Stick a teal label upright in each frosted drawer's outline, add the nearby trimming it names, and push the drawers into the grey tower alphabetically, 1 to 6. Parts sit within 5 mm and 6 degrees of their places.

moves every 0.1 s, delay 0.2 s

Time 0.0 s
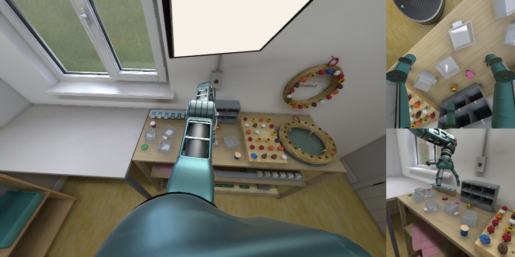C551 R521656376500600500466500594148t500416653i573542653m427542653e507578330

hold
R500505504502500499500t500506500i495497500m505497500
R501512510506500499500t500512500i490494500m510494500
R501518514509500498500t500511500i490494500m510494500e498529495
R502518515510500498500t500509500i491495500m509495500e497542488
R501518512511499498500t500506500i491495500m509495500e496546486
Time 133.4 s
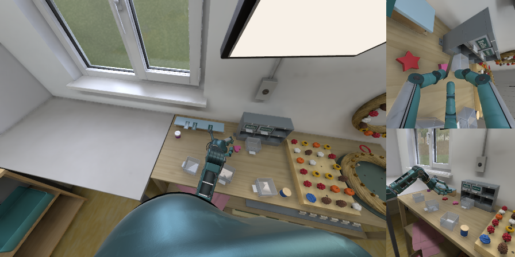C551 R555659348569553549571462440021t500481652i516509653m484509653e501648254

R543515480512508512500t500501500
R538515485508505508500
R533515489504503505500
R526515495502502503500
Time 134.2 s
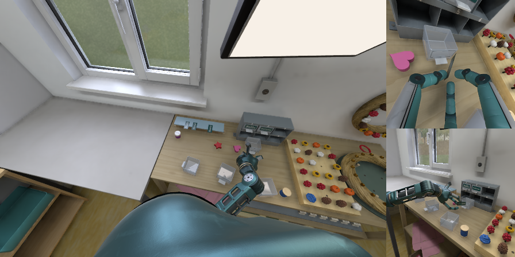C551 R585671337563559551565497424020t500482652i516509653m484509653e509647255

hold
hold
hold
hold
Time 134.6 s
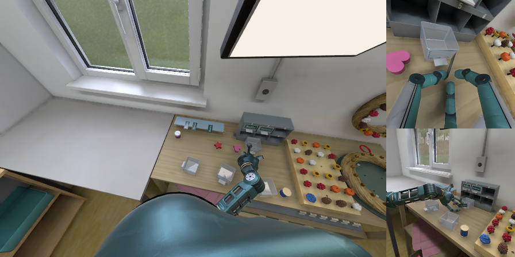C551 R586673338562559551565497424020t500481652i516509653m484509653e509647256

R499501507501496499500
R499502514502493499500
R500502516501488500500
R501501514500483500500
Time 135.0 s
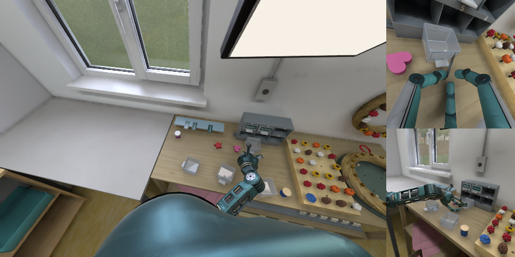C551 R586674340561558554568497426020t500481652i516509653m484509653e510647256

R502499510499481500500
R502499508499481501500
R503499507500485501500
R503500506500490500500
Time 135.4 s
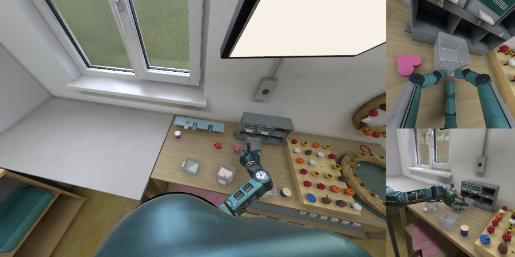C551 R585674346546559567583497445020t500481652i516509653m484509653e517645260

R502500504
R501500503499498500500t500501500
R501500503499497500500
R502500503500494500500i502501501
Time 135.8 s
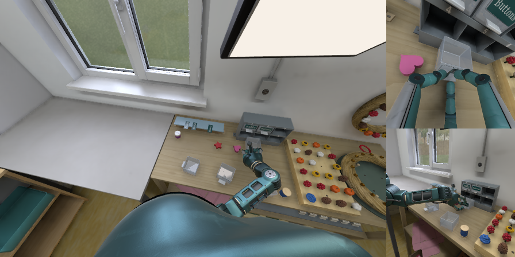C551 R586674348537559572590497456019t500481653i514508652m484509653e525642264

R503501503500492500500
R503501503500492500500i503502502
R502500503499495500500
Ri505503503
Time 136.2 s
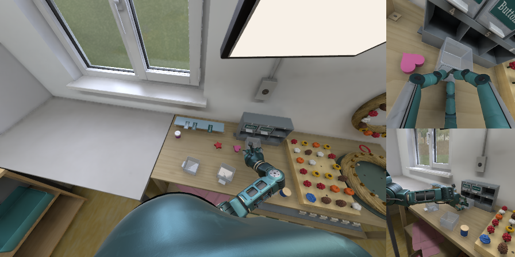C551 R587674349530559575594497465018t500482653i513508651m484509653e530640266

Ri506503503
Ri507504503
R500500501i507504504
Rt500501499i508505504
hold
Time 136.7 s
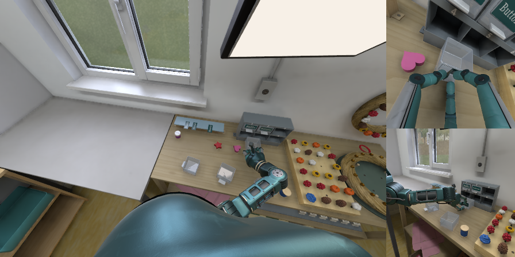C551 R587674349529559575594497466018t500482653i513507651m484509653e530639266

Ri509505504
R500500500i509505504
Ri510506504
hold
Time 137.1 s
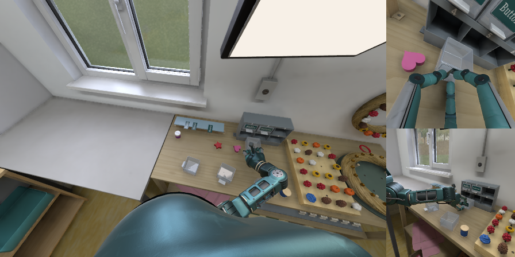C551 R587673349529559575594497466018t500481652i513508652m484509653e530640266

hold
Ri510506504
R501500504501500502500t500494500i515509503m495503500
R501500505501500504500t500490499i519511502m492504499
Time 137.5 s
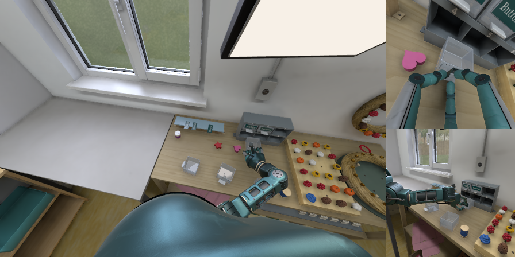C551 R587674348529560575594497467019t500482652i515509652m484509653e530640266

R501500505501500505500t500489500i521512502m493504500
R501501504501500505500t500491500i522513503
R500501503501500505500t500493500i524514505m498501500
R501500503501500504500t500496501i524514506
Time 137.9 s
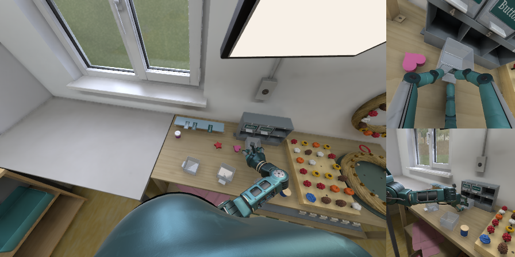C551 R587674349526560576594502466029t500475651i516509649m478513652e531639267

Rt500502500i507504504m502499499
Rt500504500i501501502
Ri500500502
hold
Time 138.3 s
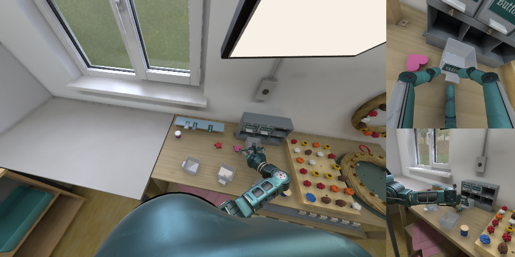C551 R587674349522560577594508466037t500470652i521512649m478513652e533638267

Rt500501500
R500500502i509505505m498501501
R498500499i510506505
R496500494i511507505
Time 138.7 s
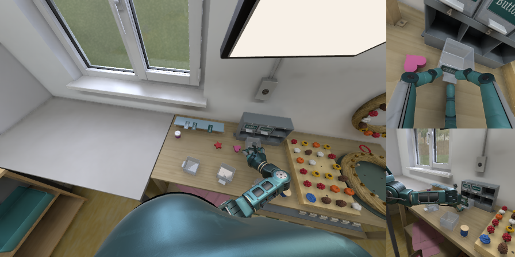C551 R587674349523560577594508466031t500472652i516509649m479512652e533638267

R495499491499500498500i511506504
R495497487499500496500i508505503
R495495483499500495500i501500500
R496493482499500495500i497498499
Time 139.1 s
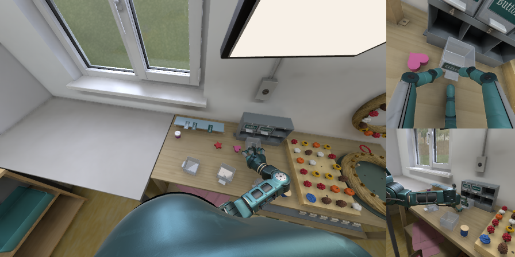C551 R585674346523560576594507466039t500473652i526515653m477513653e531640265

R498495489499500496500i495497498
hold
hold
hold
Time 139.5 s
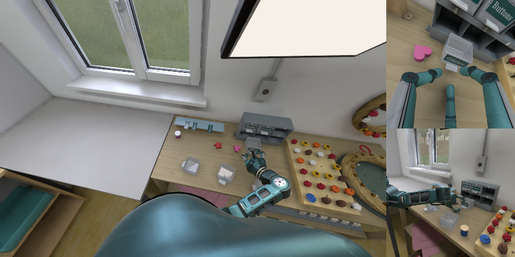C551 R584671340527560576594500466039t500473652i526515653m477513653e526642261

R495493498t500497501i502501500m496502500
R487487497500499499500t500492501i507504500m492504500
R473488502499496496500
R462491509498491491500t500495500
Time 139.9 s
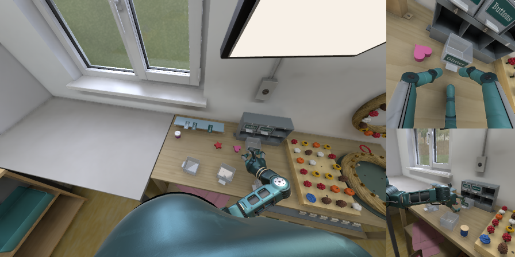C551 R583669340527560575594499466040t500471652i525514653m476514653e524643260

R455494515495484483500
R452494518493477476500
R456495517493472472500
R462496514494470471500
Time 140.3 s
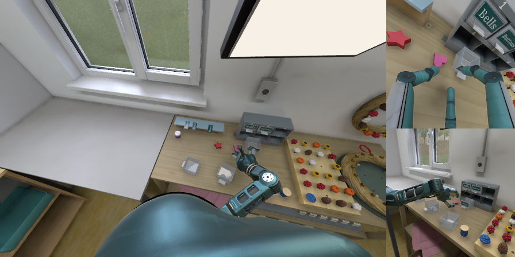C551 R566666344525559577597480484054t500465653i531518653m470518653e516645260

R466498513495469471500
R468499513495469472500
R469499513496469472500
R469499513497468472500
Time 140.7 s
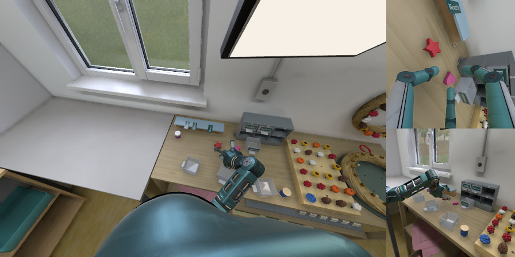C551 R549664350515556581577441526054t500465653i531518653m470518653e512646264

R469500512497468473500
R469500512497468473500
R469500513497468473500
R468499513496468473500
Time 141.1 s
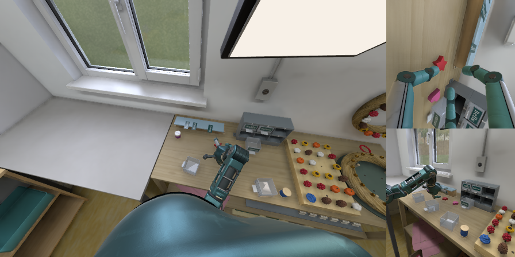C551 R538664355502557582535422553054t500465653i531518653m470518653e510645266

R467499513494469473500
R467498513493469473500
R466497513492470473500
R466497513491470473500
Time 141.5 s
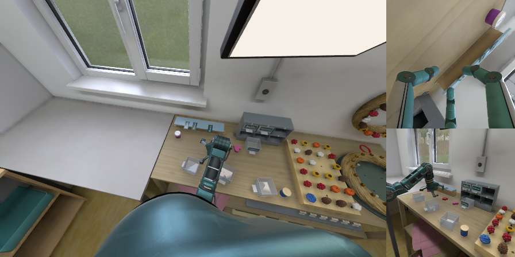C551 R523664360488564576475424560054t500465653i531518653m469518653e506644272

R465497513489471474500
R465496513489472474500
R465495513488473474500
R465496513488473474500
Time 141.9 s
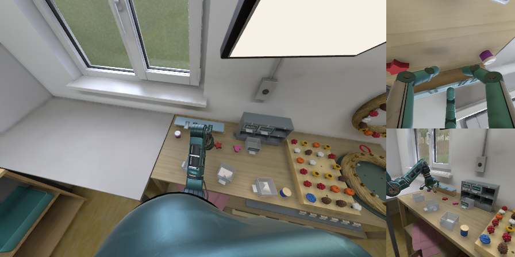C551 R507663366486581558421456542054t500465653i531518653m469518653e497640283

R463496514488475475500
R463497513489478476500
R462496514491482480500
R462498514493485485500
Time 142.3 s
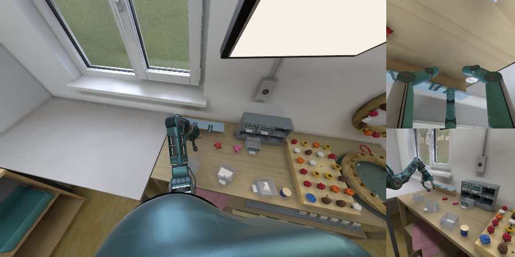C551 R492662371501592539401496512054t500465653i531518653m469518653e485634292

R467500513495490491500
R474503511498495495500
R484506509
R493509506500499500500
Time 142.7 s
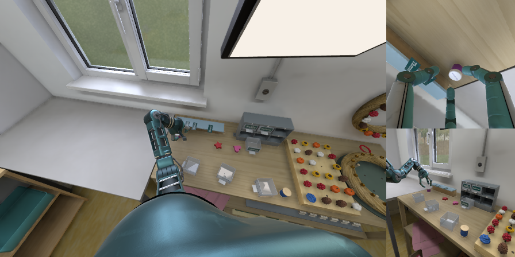C551 R477661376513594531402516492054t500465653i531518653m469518653e475628298

R498506503
hold
hold
R500500500
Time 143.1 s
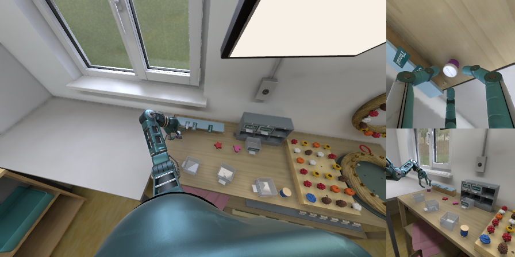C551 R474664378513594531402517491054t500465653i531518653m469518653e474627299

R500501501
R501507503
R502514506
R502518507
R502518506
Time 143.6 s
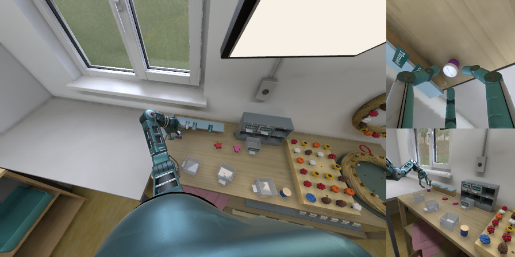C551 R474665379513594532402517491054t500465653i531518653m469518653e474627299

R502515505
R502510504
R501505502
hold
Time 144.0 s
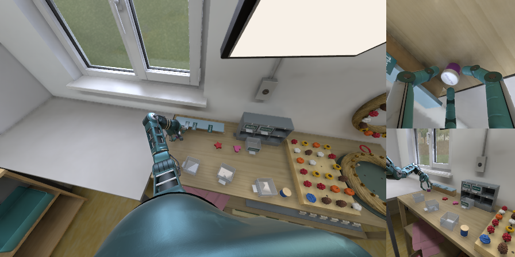C551 R475673382513594532402517491054t500465653i531518653m469518653e475625301

hold
hold
Rt500506500i495497500m505497500
Rt500512500i490494500m510494500
Rt500513500i489494500m511494500
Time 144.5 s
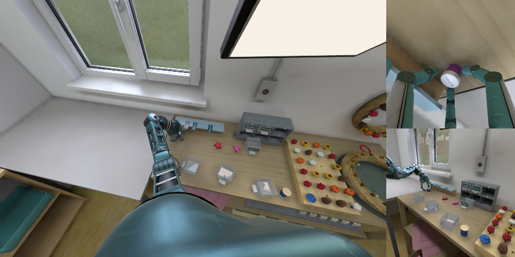C551 R475674382513594532402517491053t500466653i530517653m470517653e475625301

Rt500503499i498499499m502499499
Rt500503498i494497497m505497497
Rt500507496i490494495m509495495
Rt500510496i487493494m511493495
